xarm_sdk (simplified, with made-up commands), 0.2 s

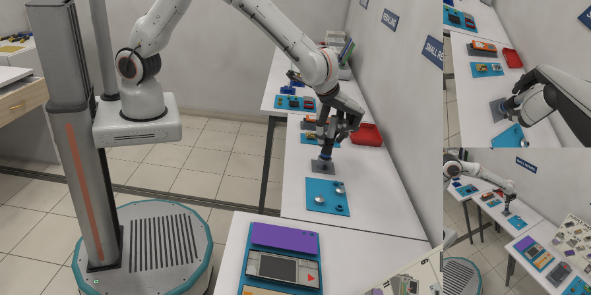R 647 -281 117, 1 -2 -100, 95 32 0, 45, tips 22 33 176, 34 99 178, 8 100 178, -14 57 94, -30 55 85. Camera 97 -1083 621, 20 83 -52, 98 -21 3
arm.set_servo_cartesian([646.6, -281.1, 117.1, -180.0, 1.4, 108.6])
arm.set_gripper_position(280)
arm.move_thumb(21.8, 33.4, 176.3)
arm.move_index(34.0, 99.4, 177.8)
arm.move_middle(8.4, 99.9, 177.6)
arm.move_ring(-14.0, 56.8, 94.3)
arm.move_little(-30.1, 55.1, 84.9)

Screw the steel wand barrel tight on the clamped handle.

arm.set_servo_cartesian([647.0, -281.5, 116.1, -179.8, 0.8, 130.2])
arm.set_gripper_position(283)
arm.move_thumb(21.9, 33.7, 176.3)
arm.move_index(34.1, 100.0, 177.9)
arm.move_middle(8.4, 100.0, 177.9)
arm.move_ring(-14.1, 57.3, 93.9)
arm.move_little(-29.8, 55.0, 84.8)
